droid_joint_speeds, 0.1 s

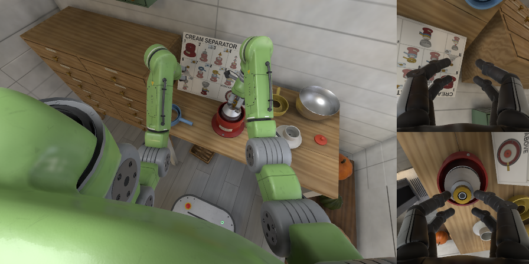R joints -26 32 35 51 104 165 145, 569 44 177, 0 0 -100, 97 -25 0, 40, tips 18 -28 147, 18 27 147, -18 24 146, -18 -24 146. L joints 15 -10 55 90 34 -116 -45, 575 355 223, 59 25 -77, -39 92 0, 43, tips 18 29 146, 18 -29 146, -18 -29 147, -18 29 146. Torso joints 665. Base. Camera 94 27 733, 44 19 -88, 40 -92 0

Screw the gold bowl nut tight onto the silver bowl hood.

[0.03, -0.11, 0.39, -0.50, 0.71, -0.78, -0.56, 0.69, 0.000, 0.000, 0.000, 0.000, 0.000, 0.000, 0.000, 0.000, 0.000, 0.000, 0.000, 0.000, 0.00, 0.14, -0.34, 0.22, 0.02, -0.04, 0.02, 0.66, 0.000, 0.000, 0.000, 0.000, 0.000, 0.000, 0.000, 0.000, 0.000, 0.000, 0.000, 0.000, 0.025, 0.000, 0.000, 0.00]
